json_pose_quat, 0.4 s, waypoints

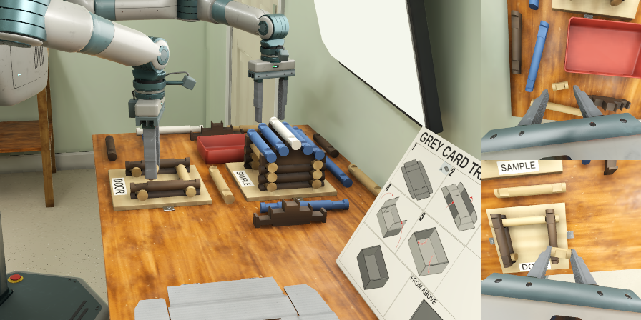R 520 -240 85, 1 0 -100, 17 -98 0, 47. L 709 298 72, 0 0 -100, -79 -61 0, 64. Base. Camera 956 -1640 620, -16 93 -33, 98 17 2
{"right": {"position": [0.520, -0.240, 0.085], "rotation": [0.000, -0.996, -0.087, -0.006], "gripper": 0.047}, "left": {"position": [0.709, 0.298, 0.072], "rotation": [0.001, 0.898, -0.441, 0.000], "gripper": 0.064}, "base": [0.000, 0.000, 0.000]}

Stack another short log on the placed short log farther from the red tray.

{"right": {"position": [0.490, -0.229, 0.077], "rotation": [0.000, -0.980, -0.197, 0.001], "gripper": 0.037}}
